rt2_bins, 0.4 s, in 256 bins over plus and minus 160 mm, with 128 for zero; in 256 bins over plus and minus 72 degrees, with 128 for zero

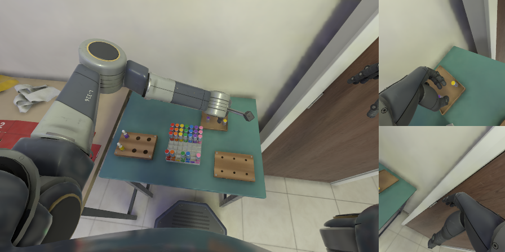R 452 -421 1210, 0 0 -100, 100 0 0, 96, tips 15 -12 123, 21 106 124, 4 106 125, -13 107 122, -28 104 102. L 510 -83 962, -1 1 -100, -96 30 1, 25, tips 15 -27 124, 24 -67 125, 6 -66 125, -10 -40 66, -22 -39 60. Base. Head 7 59. Camera 101 6 1548, 51 6 -86, 12 -99 0

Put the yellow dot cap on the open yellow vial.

0 128 128 128 128 128 128 0 128 128 128 128 128 128 128 128 128 128 128 128 128 128 128 149 107 103 128 127 124 188 128 128 128 128 128 128 128 128 128 128 128 128 128 128 128 128 128 128 128 128
